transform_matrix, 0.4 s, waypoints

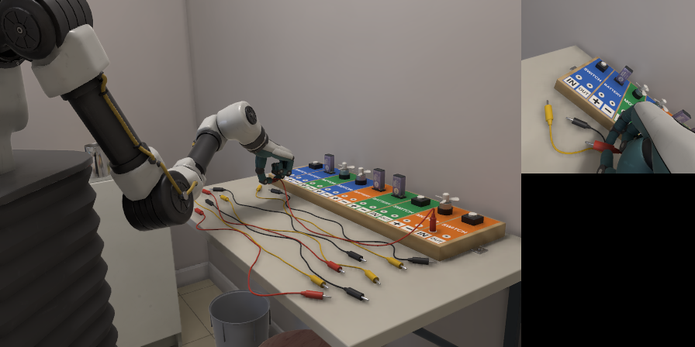R 523 -373 908, 12 3 -99, 78 -62 8, 1, tips 18 35 106, 19 56 108, 7 44 65, -10 41 59, -21 40 53. Base. Camera -570 -655 1261, 92 27 -28, 26 -96 -5
matrix: 0.610 0.783 0.120 0.523 0.787 -0.617 0.027 -0.373 0.096 0.078 -0.992 0.908; gripper: 0.001; thumb: 0.018 0.035 0.106; index: 0.019 0.056 0.108; middle: 0.007 0.044 0.065; ring: -0.010 0.041 0.059; little: -0.021 0.040 0.053
base: 0.000 0.000 0.000

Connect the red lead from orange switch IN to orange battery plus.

matrix: 0.508 0.855 -0.104 0.509 0.783 -0.509 -0.359 -0.456 -0.360 0.101 -0.928 0.933; gripper: 0.000; thumb: 0.018 0.038 0.105; index: 0.019 0.053 0.106; middle: 0.007 0.045 0.064; ring: -0.011 0.042 0.057; little: -0.021 0.041 0.053
base: 0.000 0.000 0.001
